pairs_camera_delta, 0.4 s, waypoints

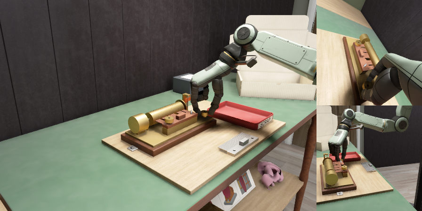R 153 15 887, 0 94 34, -100 0 1, 11, tips 20 35 149, 21 76 150, 8 53 79, -14 51 70. Camera 386, 0 -94 -34

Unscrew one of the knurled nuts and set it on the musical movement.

position x=+0 y=+6 z=+2 rotation rx=+0.1 ry=+0.0 rz=+0.0 grip=-11 thumb thumb_x=+1 thumb_y=+5 thumb_z=-1 index index_x=+0 index_y=-4 index_z=-1 middle middle_x=+0 middle_y=+0 middle_z=+1 ring ring_x=+0 ring_y=+0 ring_z=+2
